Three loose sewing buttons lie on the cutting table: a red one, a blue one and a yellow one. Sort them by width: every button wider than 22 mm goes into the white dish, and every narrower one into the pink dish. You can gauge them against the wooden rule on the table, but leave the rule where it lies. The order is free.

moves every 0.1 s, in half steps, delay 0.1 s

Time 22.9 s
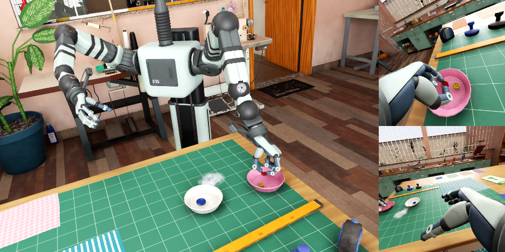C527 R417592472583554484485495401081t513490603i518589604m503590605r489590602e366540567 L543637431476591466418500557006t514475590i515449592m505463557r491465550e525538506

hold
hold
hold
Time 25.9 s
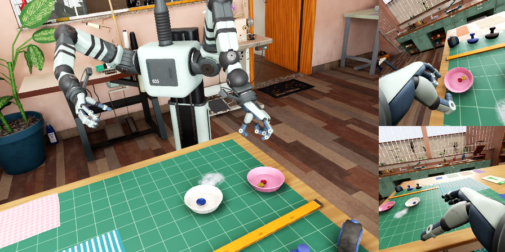C527 R417592473583553484485495401081t513490603i518589604m503590605r489590602e366540567 L538615450476590465418500557029t512489591i513433592m505463562r491466555e523519527

hold
hold
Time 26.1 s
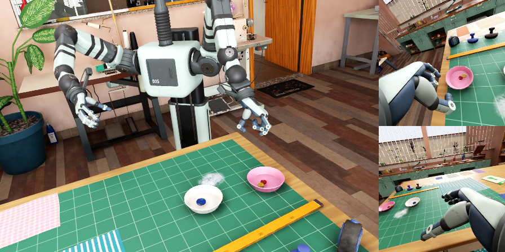C527 R417592473583553484485495401081t513490603i518589604m503590605r489590602e366540567 L538614453476591465418500557029t513489591i513432592m505463562r491466555e523518530

hold
hold
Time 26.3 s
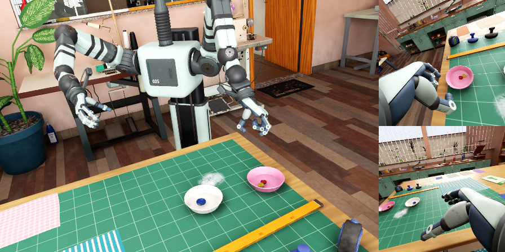C527 R417592472583554484485495401081t513490603i518589604m503590605r489590602e366540567 L538614453476591465418500557029t513489591i513432592m505463562r491466555e523518530

hold
L499498502
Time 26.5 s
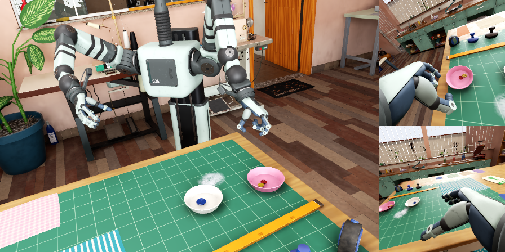C527 R417592473583554484485495401081t513490603i518589604m503590605r489590602e366540567 L538614453476591465418500557029t513489591i513432592m505463562r491466555e523518530

hold
hold
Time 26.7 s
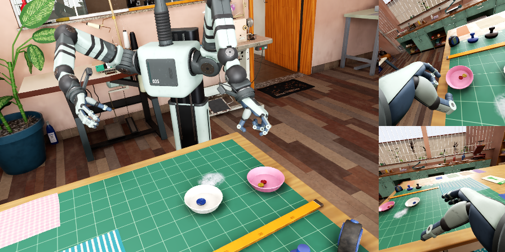C527 R417592473583554484485495401081t513490603i518589604m503590605r489590602e366540567 L538614453475591465418500557029t513489591i513432592m505463562r491466555e523518530

hold
hold
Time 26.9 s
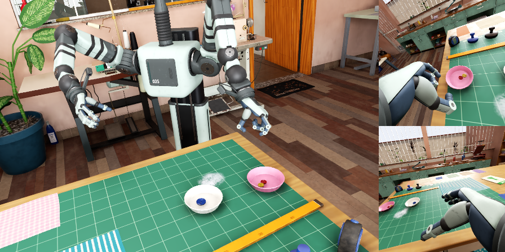C527 R417592473583554484485495401081t513490603i518589604m503590605r489590602e366540567 L538614453475591466418500557029t513489591i513432592m505463562r491466555e523518530

hold
hold
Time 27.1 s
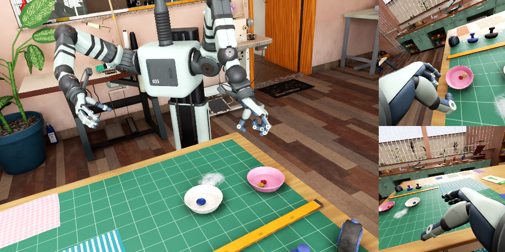C527 R417592473583554484485495401081t513490603i518589604m503590605r489590602e366540567 L538614453475591466418500557029t513489591i513432592m505463562r491466555e523518530

done
